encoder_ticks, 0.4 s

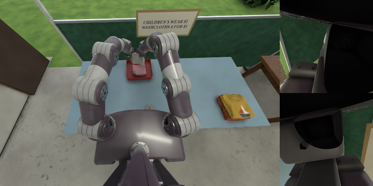R joints -15 58 -6 82 -13 10 -65, 672 -32 217, 58 12 -81, 81 0 58, 2. L joints -13 40 33 55 -15 19 -64, 675 60 217, 56 -5 -82, -82 0 -57, 2. Torso joints 741. Base. Camera 4 -6 836, 42 -1 -91, -3 -100 0
1873,2703,1981,2983,1903,2164,1309,2,1895,2507,2419,2669,1872,2262,1314,2,741,0,0,2048

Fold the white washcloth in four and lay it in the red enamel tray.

1871,2701,1982,2985,1889,2163,1324,0,1897,2502,2421,2673,1874,2257,1311,0,741,14,-27,2048
